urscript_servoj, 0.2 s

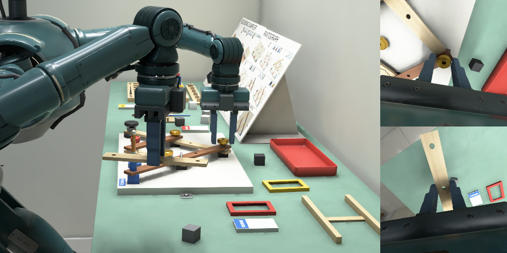R joints 107 91 -82 120 -77 113 -133, 307 -411 139, -1 -1 -100, 25 97 -1, 24. L joints 99 17 -97 84 99 -87 -25, 487 34 44, 0 0 -100, 100 -3 0, 32. Torso joints 244. Base. Camera 260 -1401 442, 10 96 -25, 100 -10 2
servoj([1.8759, 1.5842, -1.4294, 2.0958, -1.3421, 1.9664, -2.3295]) # right
rq_move(198) # right
servoj([1.7252, 0.2949, -1.6928, 1.4650, 1.7303, -1.5122, -0.4441]) # left
rq_move(182) # left
set_torso([0.244])
set_base([0.000, 0.000, 0.0000])

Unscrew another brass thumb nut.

rq_move(212) # right
servoj([1.7111, 0.2986, -1.6714, 1.4682, 1.7127, -1.5248, -0.9519]) # left
set_base([0.000, 0.000, 0.0003])
